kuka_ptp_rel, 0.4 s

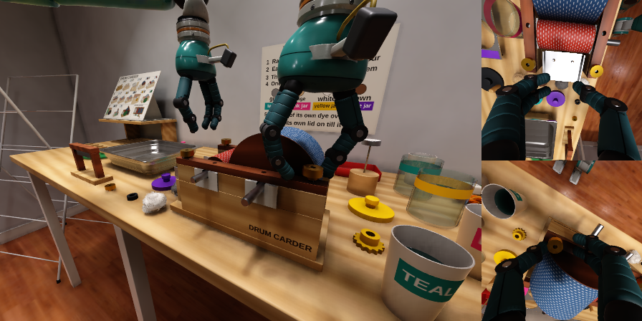R joints 101 24 -70 87 95 -92 -37, 408 78 1013, -1 4 -100, -52 85 4, 36, tips 0 -29 146, 12 25 147, -12 25 147. L joints 90 76 -67 97 -80 93 -135, 475 306 1048, 2 -1 -100, -100 -5 -2, 34, tips 0 26 145, 12 -25 146, -12 -25 146. Torso joints 482. Base. Head 30 17. Camera 189 46 1082, 83 47 -30, 50 -87 0

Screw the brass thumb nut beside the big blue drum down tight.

R: PTP_REL {A1 -0.20, A2 0.46, A3 0.21, A4 3.06, A5 0.04, A6 0.04, A7 2.57}
R: GRIP(22.5)
R: SET_thumb({thumb_x 0.0, thumb_y 1.2, thumb_z -0.9})
L: PTP_REL {A1 -0.05, A2 0.07, A3 0.01, A4 -0.01, A5 0.01, A6 -0.04, A7 -0.08}
L: GRIP(33.5)
